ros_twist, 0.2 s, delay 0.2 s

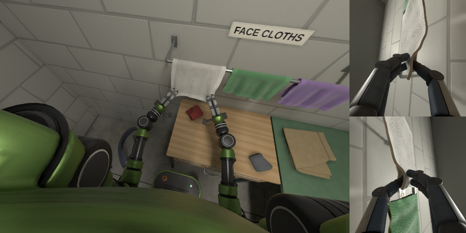R 525 -65 1141, 51 54 67, -79 0 61, 0, tips 0 -7 146, 12 6 147, -12 11 147. L 525 126 1133, 51 -54 67, 79 0 -61, 0, tips 0 7 146, 12 -4 148, -12 -4 147. Base. Head 14 60. Camera 97 16 1637, 48 12 -87, 24 -97 0

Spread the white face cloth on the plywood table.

right_twist: {linear: {x: -0.110, y: -0.001, z: -0.061}, angular: {x: 0.02, y: 0.36, z: -0.01}}
right_gripper: {position: 0.000}
right_thumb: {thumb_x: 0.000, thumb_y: 0.000, thumb_z: 0.000}
right_index: {index_x: 0.000, index_y: 0.000, index_z: 0.000}
right_middle: {middle_x: 0.000, middle_y: 0.000, middle_z: 0.000}
left_twist: {linear: {x: -0.115, y: 0.004, z: -0.051}, angular: {x: 0.00, y: 0.38, z: 0.00}}
left_gripper: {position: 0.000}
left_thumb: {thumb_x: 0.000, thumb_y: 0.000, thumb_z: 0.000}
left_index: {index_x: 0.000, index_y: 0.000, index_z: 0.000}
left_middle: {middle_x: 0.000, middle_y: 0.000, middle_z: 0.000}
cmd_vel: {linear: {x: 0.000, y: 0.000}, angular: {z: 0.00}}
head: {pan: 0.00, tilt: 0.00}
